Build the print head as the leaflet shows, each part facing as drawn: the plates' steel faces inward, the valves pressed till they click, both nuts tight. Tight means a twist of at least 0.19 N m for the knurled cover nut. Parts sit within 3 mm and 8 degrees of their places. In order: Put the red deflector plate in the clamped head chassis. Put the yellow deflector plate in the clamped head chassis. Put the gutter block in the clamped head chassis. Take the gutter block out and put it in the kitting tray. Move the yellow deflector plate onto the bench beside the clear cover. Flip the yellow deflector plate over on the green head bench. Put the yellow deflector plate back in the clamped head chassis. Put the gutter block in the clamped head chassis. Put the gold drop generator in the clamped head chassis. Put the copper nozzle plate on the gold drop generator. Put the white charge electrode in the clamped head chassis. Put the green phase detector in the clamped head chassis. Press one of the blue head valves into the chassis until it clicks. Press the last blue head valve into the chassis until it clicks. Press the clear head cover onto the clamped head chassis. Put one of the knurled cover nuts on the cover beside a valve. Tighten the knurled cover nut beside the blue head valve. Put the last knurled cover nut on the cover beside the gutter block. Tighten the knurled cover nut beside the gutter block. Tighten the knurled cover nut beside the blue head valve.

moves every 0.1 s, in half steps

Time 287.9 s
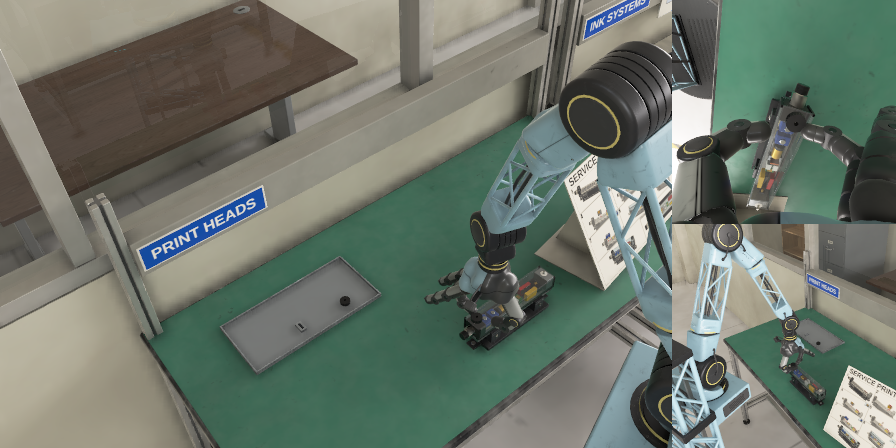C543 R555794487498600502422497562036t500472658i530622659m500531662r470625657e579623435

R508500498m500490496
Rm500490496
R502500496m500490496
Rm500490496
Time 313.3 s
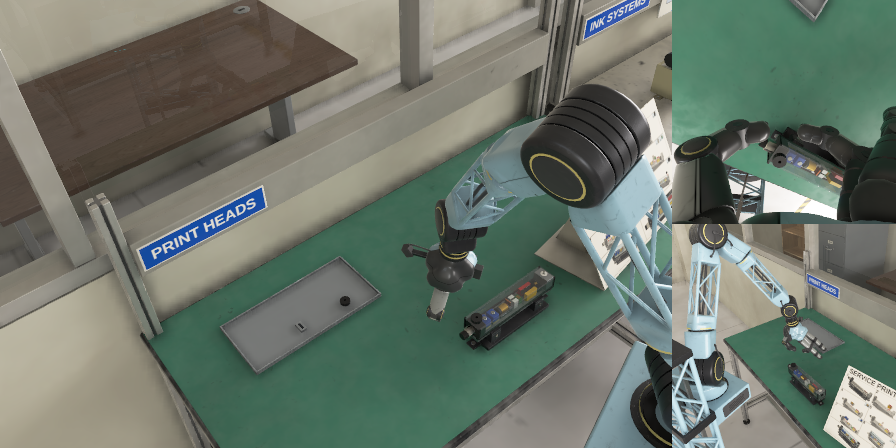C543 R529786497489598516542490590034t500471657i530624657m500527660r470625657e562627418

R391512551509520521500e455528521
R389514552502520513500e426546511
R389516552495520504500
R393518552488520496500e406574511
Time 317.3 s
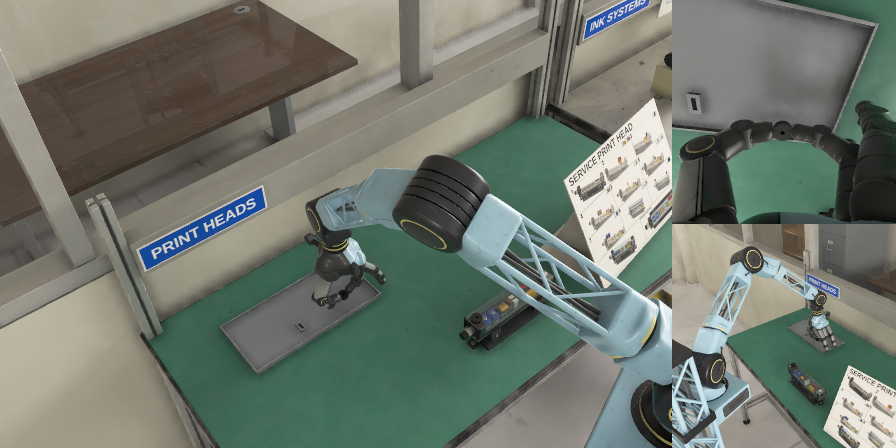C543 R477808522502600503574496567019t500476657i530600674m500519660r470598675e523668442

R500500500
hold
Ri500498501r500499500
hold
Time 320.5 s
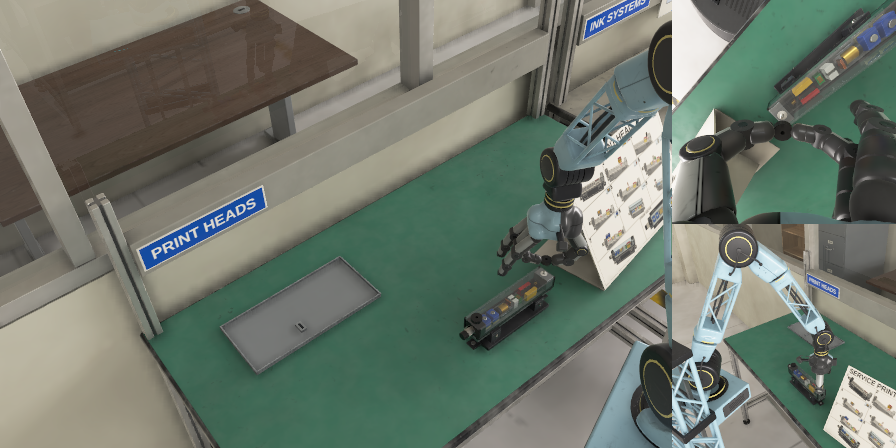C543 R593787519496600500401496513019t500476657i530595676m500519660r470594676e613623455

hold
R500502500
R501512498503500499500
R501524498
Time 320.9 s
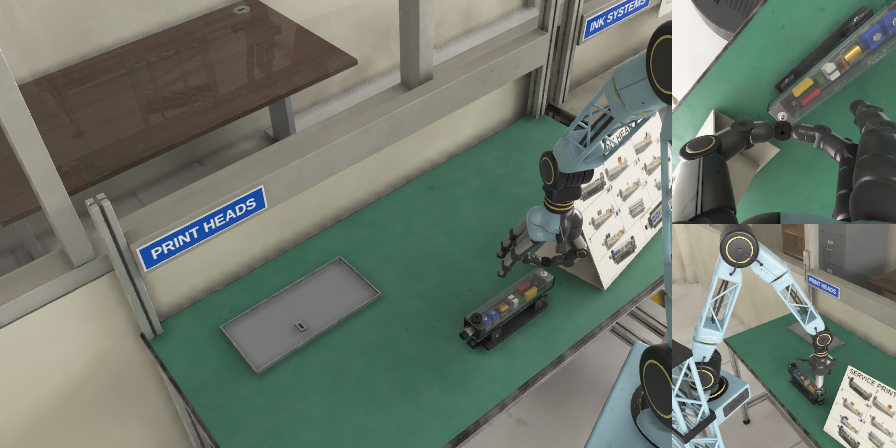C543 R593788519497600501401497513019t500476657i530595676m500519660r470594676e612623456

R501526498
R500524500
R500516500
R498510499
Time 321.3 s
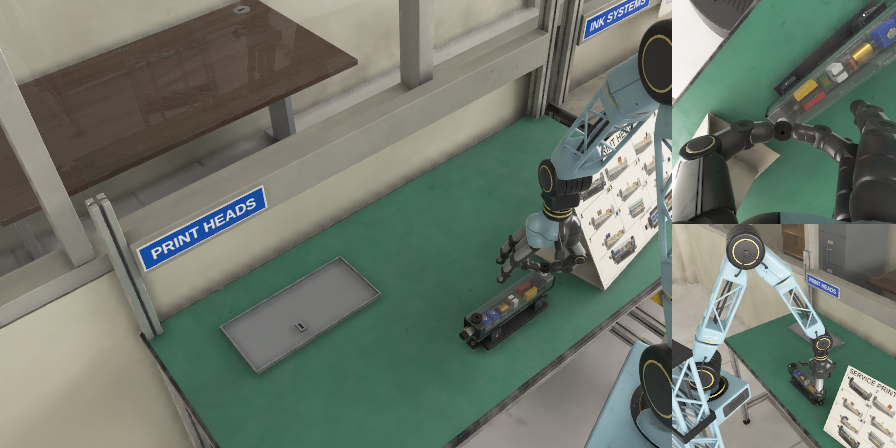C543 R593793519497600501401497513019t500476657i530595676m500519660r470594676e611625460

hold
R498502499
R502502501
R503502499
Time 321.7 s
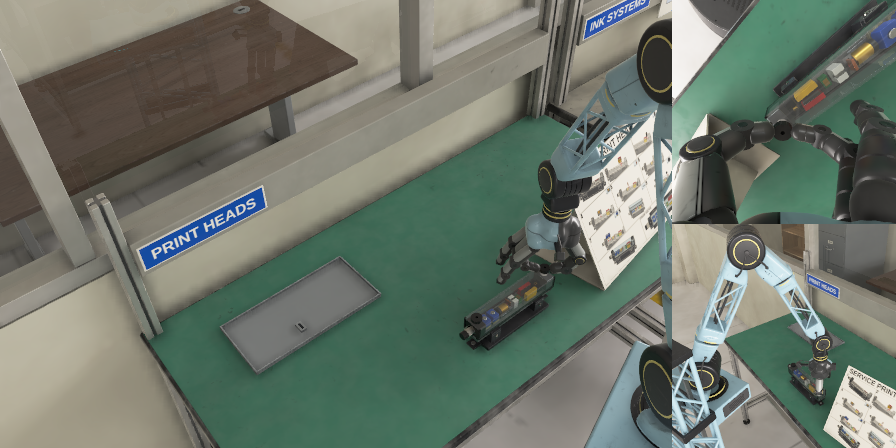C543 R593793519497600501401497513019t500476657i530595676m500519660r470594676e611625460

hold
R499500497
R500500500
R500502504
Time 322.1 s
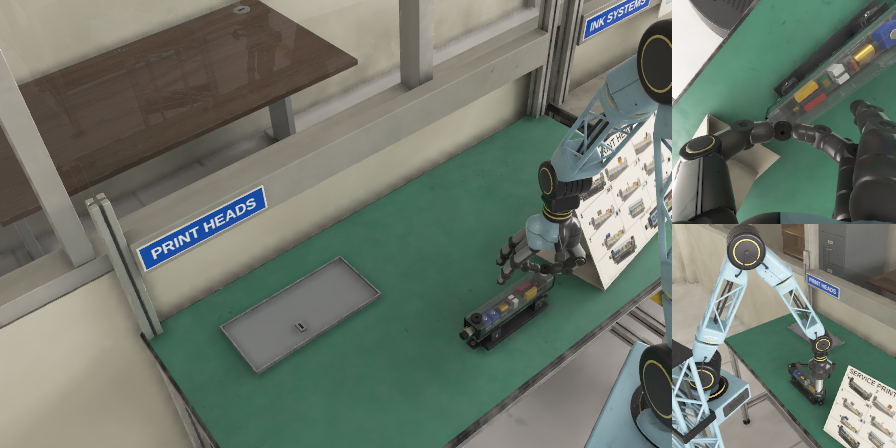C543 R593794519497600501401497513019t500476657i530595676m500519660r470594676e611625460

R501502503
R500504500
hold
R500504500
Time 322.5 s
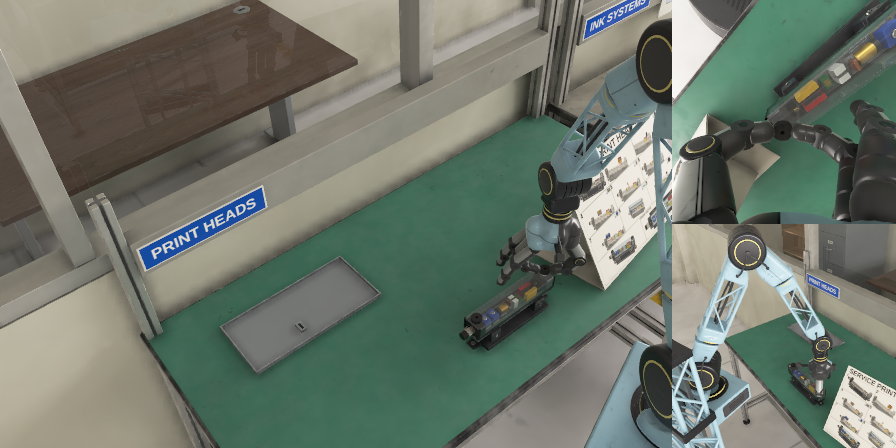C543 R593794519497600501401497513019t500476657i530595676m500519660r470594676e611625461

hold
hold
R499500502500536500500
R499500502500572500500
R497502501500586500500e458500489
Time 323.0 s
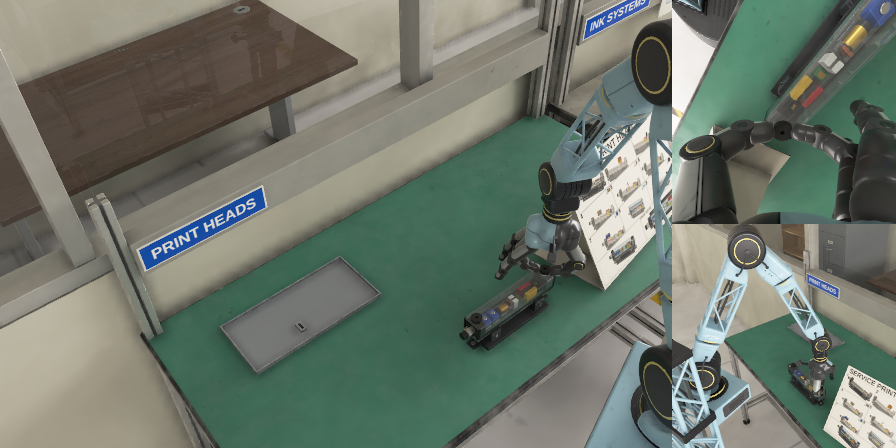C543 R593794519497600501405497531019t500476657i530595676m500519660r470594676e608625460

R499502502500588500500
R499500502500588500500
R499500502500588500500
R499502502501588498500
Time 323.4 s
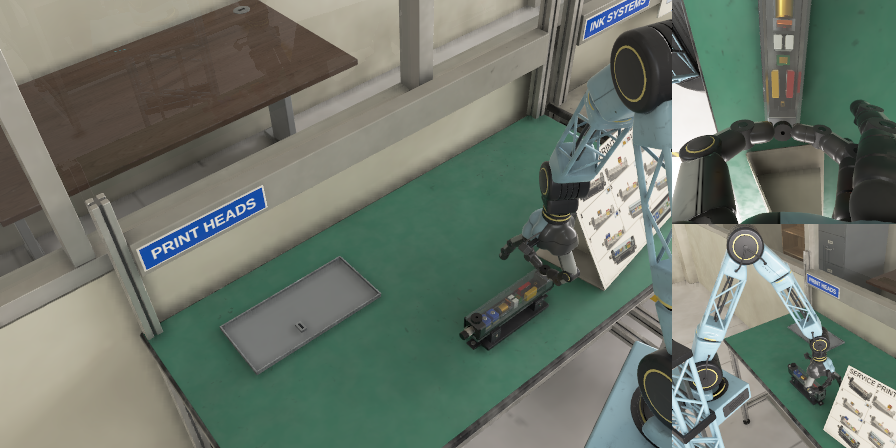C543 R593794519498600503443496582019t500476657i530595676m500519659r470594676e600626458

R499502502501580498500t500503500m500494498
R499500502500550500500t500501500m500498500
R499500502500518500500t500499500m500501500
hold
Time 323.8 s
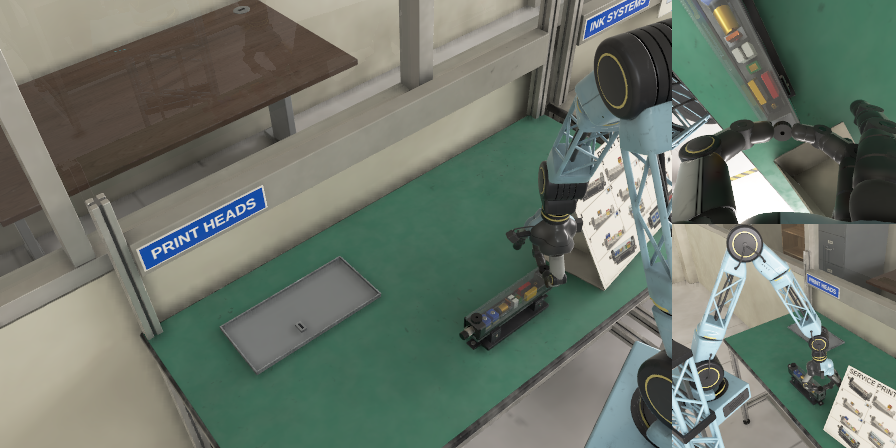C543 R594794520499600504488496599021t500475657i530595676m500519660r470594676e595626457

Rt500499500
Rm500501500
Rt500497500m500503500
Rt500495500m500505500
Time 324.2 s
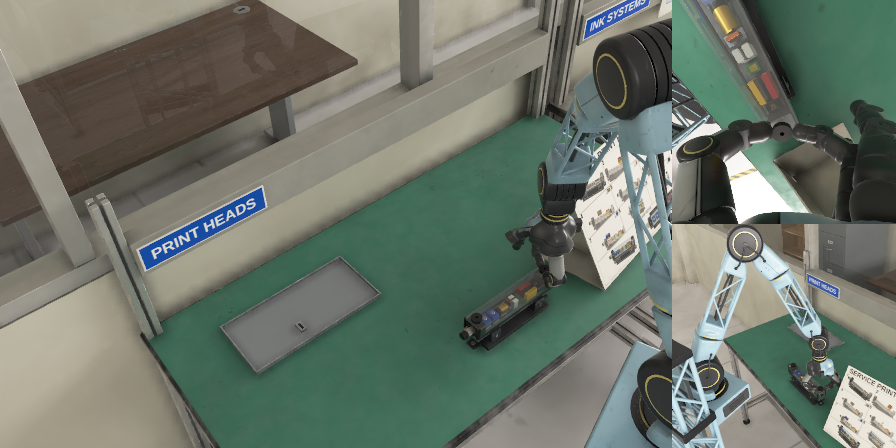C543 R593794520500600504487496599025t500473657i530595676m500521660r470594676e595626457

Rm500504500
Rt500498500i500508496m500503500r500509496
Rt500501500i500517491m500502500r500517491
Ri500517490r500517490
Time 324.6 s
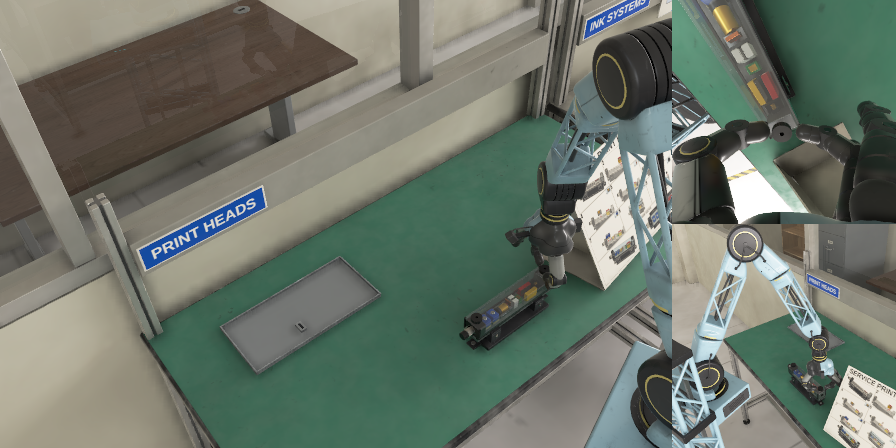C543 R593794520500600504487496599031t500470657i530603673m500525660r470602673e595626457

Rt500501501i500516489r500516489
Ri500514489r500514489
Ri500511491r500511492
hold
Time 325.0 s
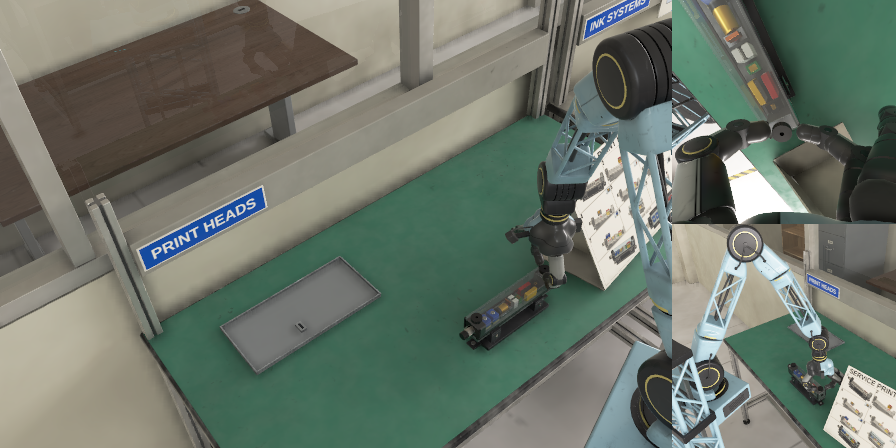C543 R593794520500600504487496599031t500471658i530622659m500526660r470623658e595626457

Ri500503497r500503497
Ri500502499r500501499
hold
R502498501
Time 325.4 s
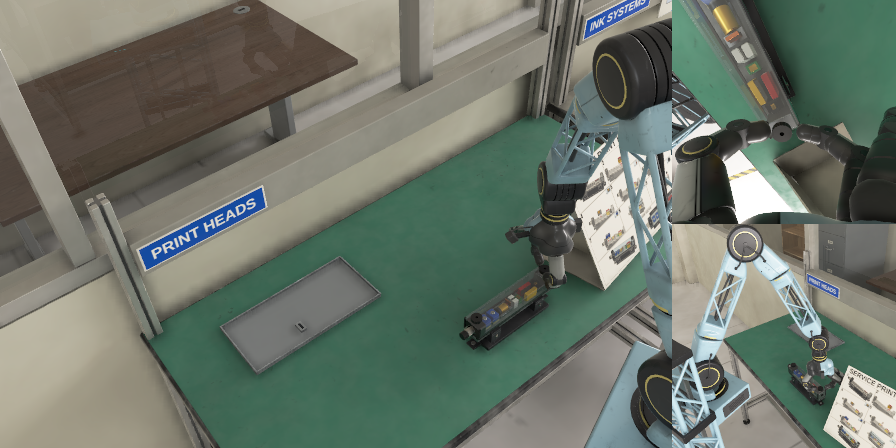C543 R593794520500600504487496599031t500471658i530625656m500526660r470625657e595626457

R512498504
R520498506
R512500511
R497500514
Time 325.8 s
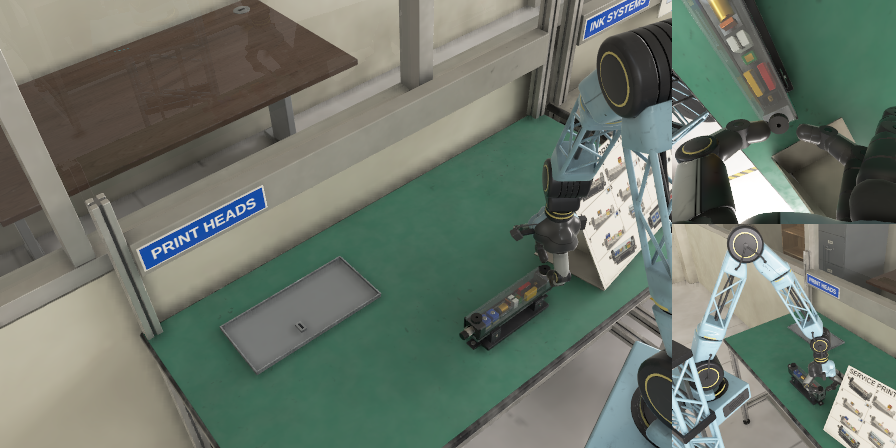C543 R596794521500600504487496599032t500471658i530625657m500526660r470625657e596626458

R482500508
R471500503t500502499
R466502509t500504499
R470502509t500505498
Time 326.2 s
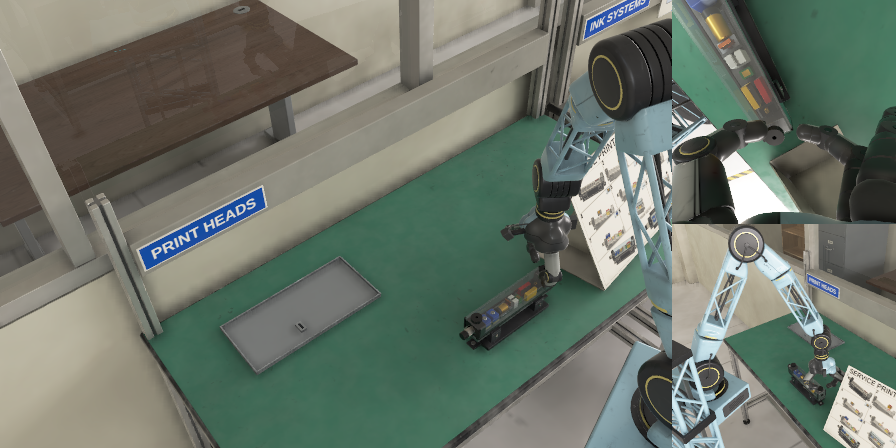C543 R590794522500600504487496599035t500468659i530625657m500526660r470625657e594627458

R490500476t500506498
R508500443t500507498
R517500455t500503499
R519500494t500500501
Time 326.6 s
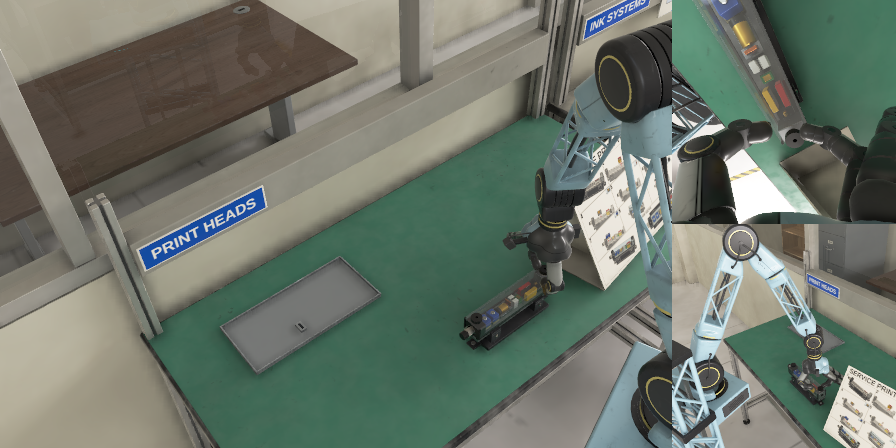C543 R591794515500600505486495599034t500474657i530625657m500530661r470625657e594625454

R527502510t500498501
R532500504m500495499
R531500494m500494499
R525502495m500492498
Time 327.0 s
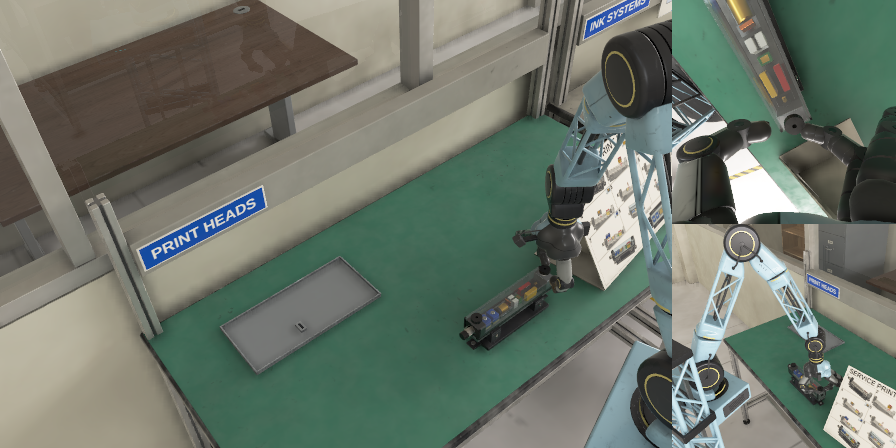C543 R597794516500600504487496599036t500472658i530625657m500531661r470625657e597625455

R513500527m500491498
R498500558m500492497
R488500544m500498499
R479500505m500502500
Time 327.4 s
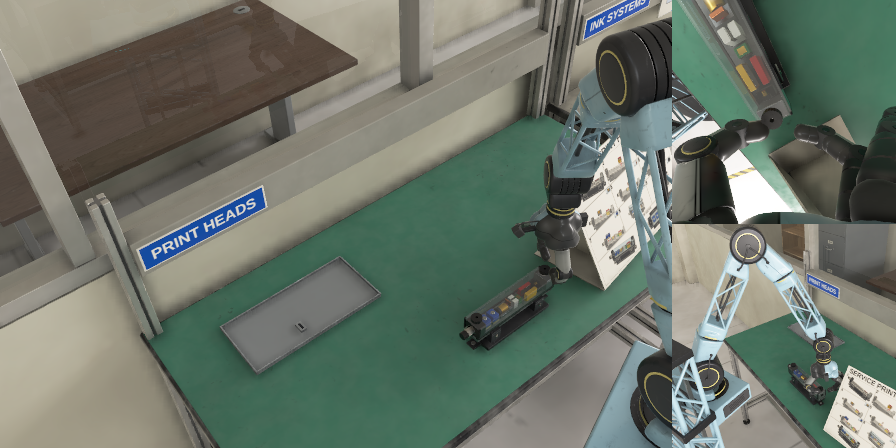C543 R597794523500600503487497599031t500469659i530625657m500523659r470625657e597627459

R469498490m500503501
R463502496t500504499
R466502509t500505498
R470500509t500506498
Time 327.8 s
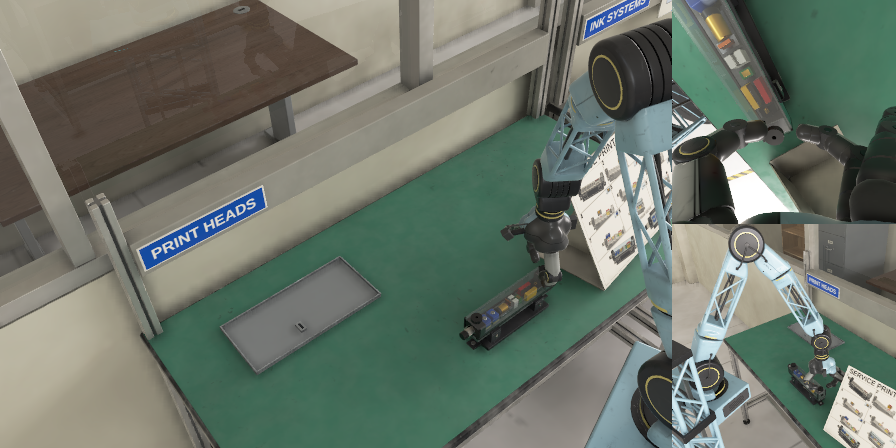C543 R590794522500600504487496599034t500468659i530625657m500525660r470625657e594627458

R488500476t500507498
R508500443t500507498
R519498456t500502499
R519500494t500499500
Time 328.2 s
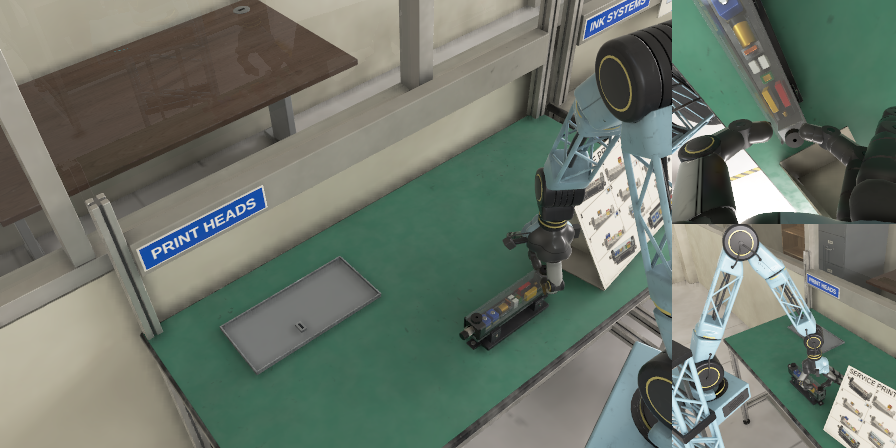C543 R591794515500600505486495599033t500474657i530625657m500530661r470625657e594625454

R525502509
R532500504t500498501m500496499
R532500495m500495499
R525502495m500492498
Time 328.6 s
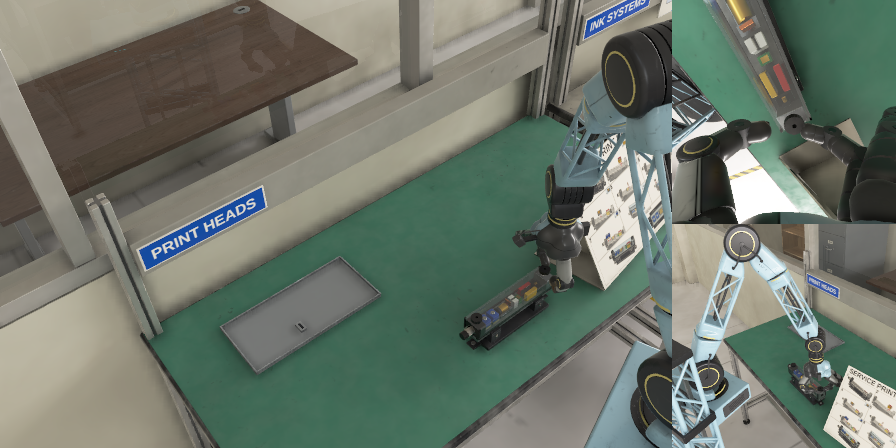C543 R597794516500600504487496599035t500472658i530625657m500531662r470625657e597625455

R513500527m500492497
R498500558m500492497
R488500544m500497499
R479500505m500501501
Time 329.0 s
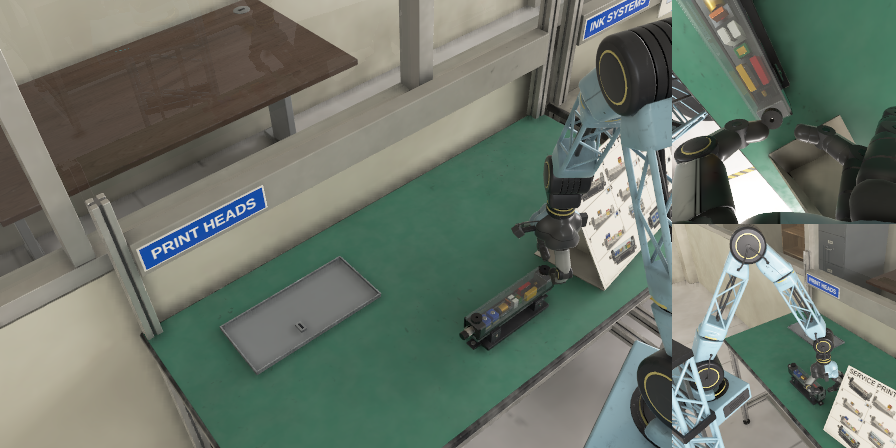C543 R597794523500600503487497599031t500469659i530625657m500523659r470625657e597627459

R469498490m500503501
R463502496t500504499
R466500509t500505498
R471500507
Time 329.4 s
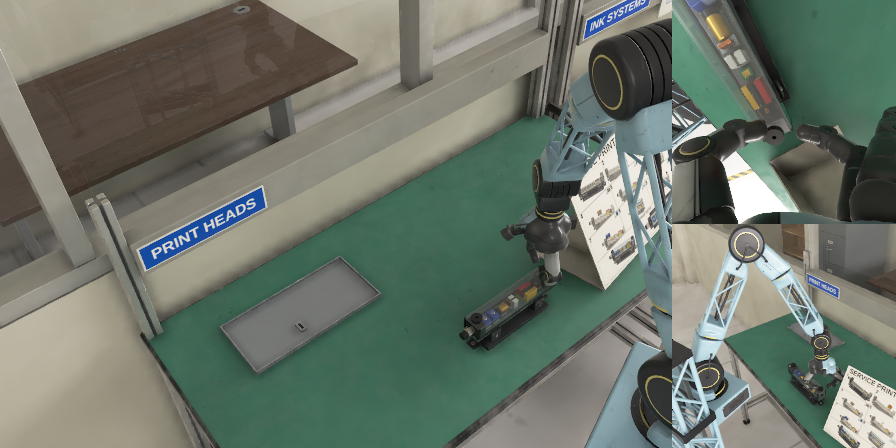C543 R590794522500600504487496599035t500468659i530625657m500526660r470625657e594627458

R488500476t500507497
R508500443t500507497
R519498456t500503499
R519500494t500499500
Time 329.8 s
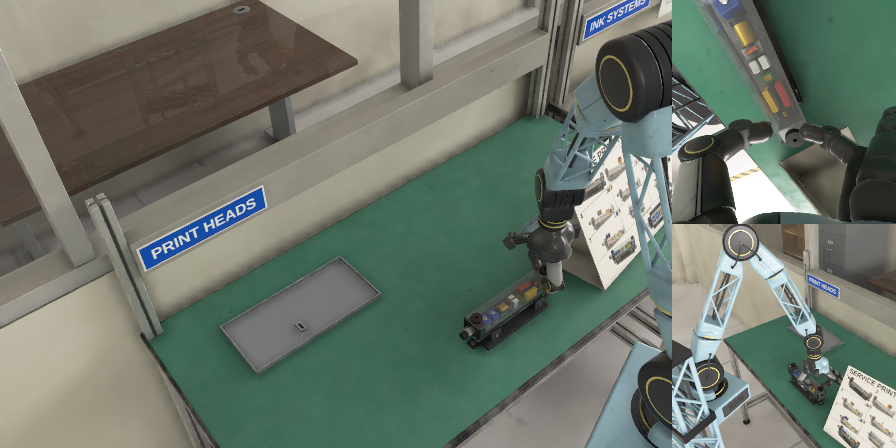C543 R591794515500600505486495599033t500474657i530625657m500530661r470625657e595625454

R525502509t500498501
R531500505m500495499
R531500494
R527502487m500492498
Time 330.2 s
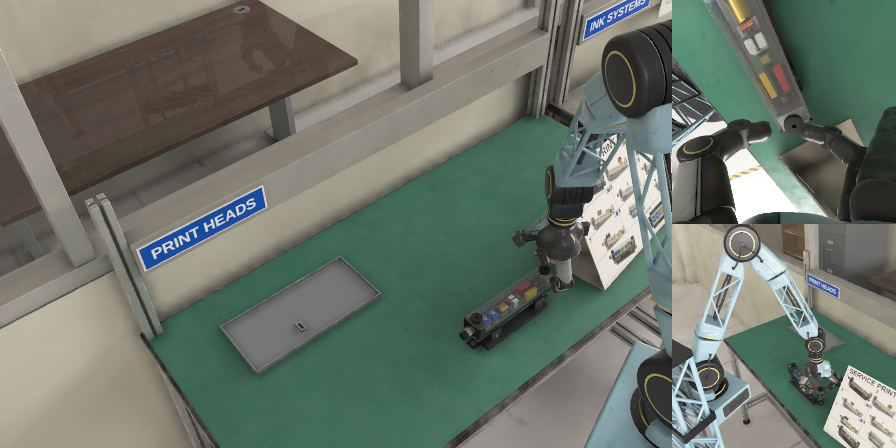C543 R597794516500600504487496599035t500472658i530625657m500531661r470625657e597625455

R516500488m500491497
hold
Rm500490497
hold
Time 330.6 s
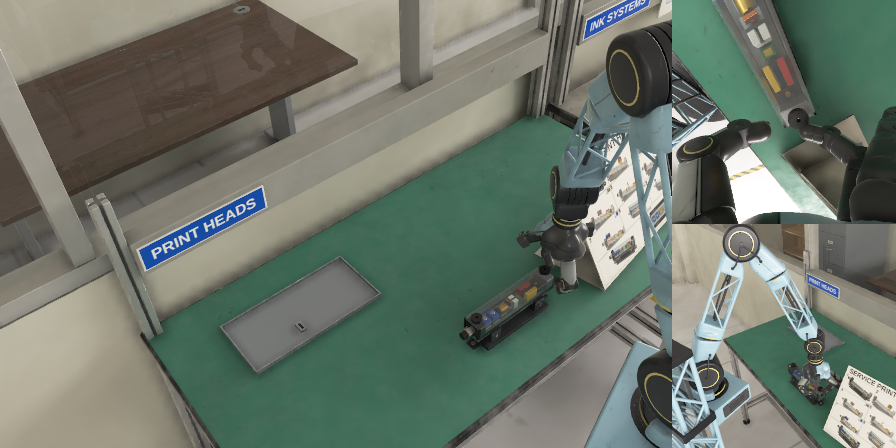C543 R599794515500600504487496599034t500472658i530625657m500529661r470625657e598624455

Rm500490496
Rm500490496
Rm500490496
R497500496m500490496
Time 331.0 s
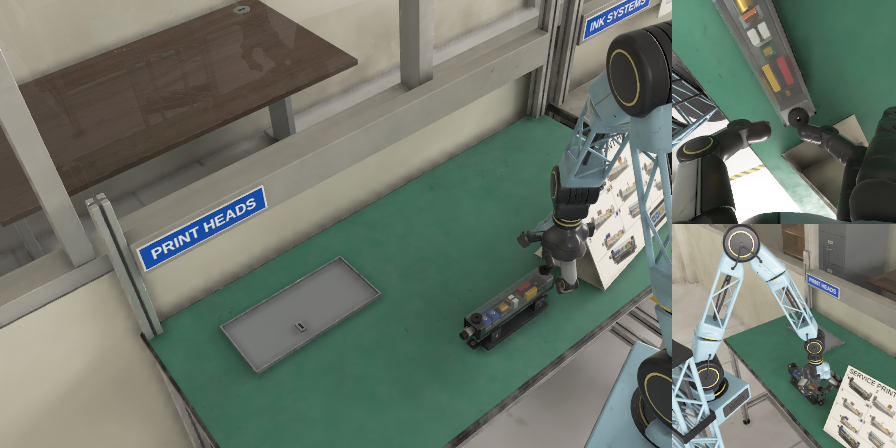C543 R599794515500600504487496599032t500472658i530625657m500527661r470625657e598625455

R495500522
R491500559
R485498553
R481500515m500504501
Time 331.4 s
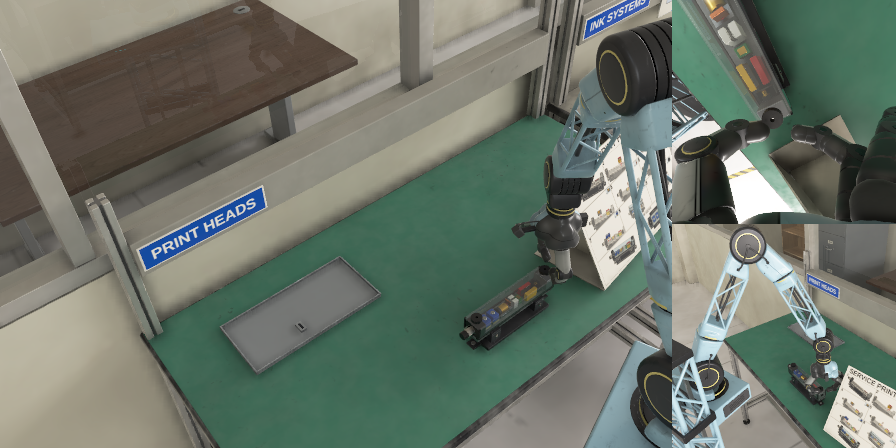C543 R597794523500600503487497599026t500469658i530625657m500519657r470625657e597627459

R472498492m500507503
R463500494
R463502505t500504499
R468500513t500506498
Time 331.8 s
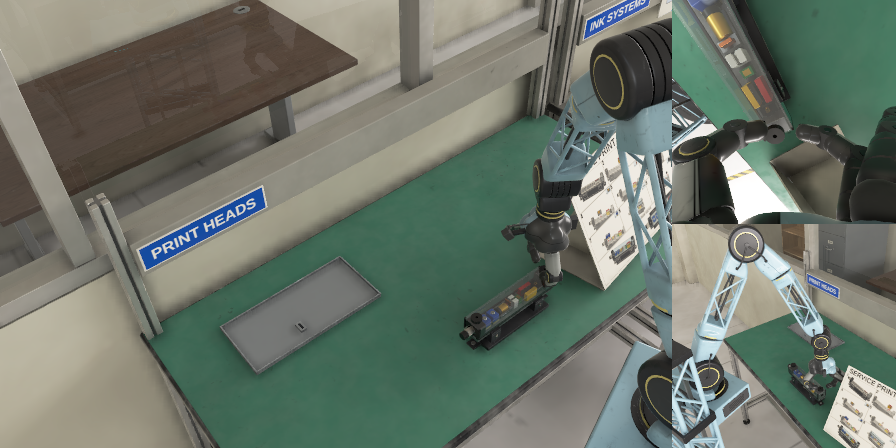C543 R591794522500600504486496599034t500468659i530625657m500525660r470625657e594627458

R483500489m500501500
R502502449t500507498
R517500448t500504499
R518498483t500499500
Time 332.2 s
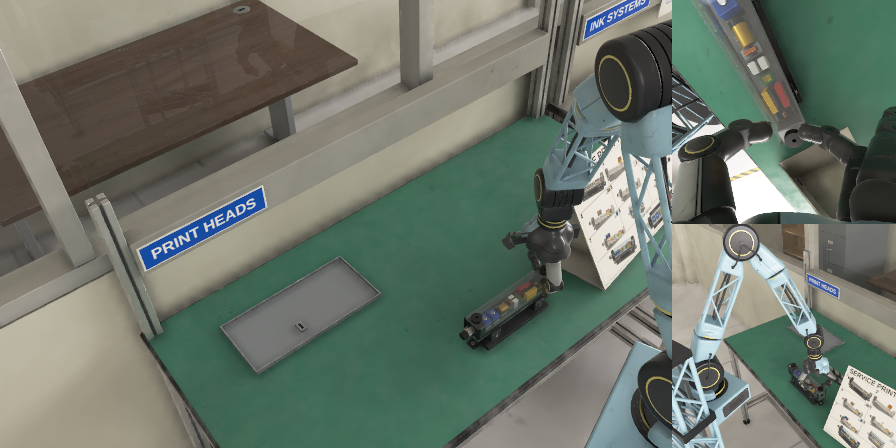C543 R591794515500600505486495599032t500474657i530625657m500529661r470625657e594625454

R523502508
R532502508m500496499
R533500497m500495499
R528500490
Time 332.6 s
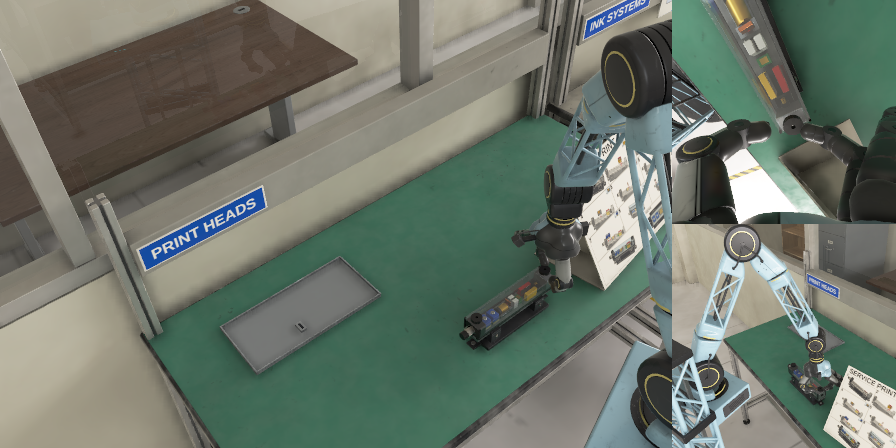C543 R597794516500600504487496599035t500472657i530625657m500531662r470625657e597625455

R515500515m500492498
R503500554m500492497
R491500552
R483500516m500501500
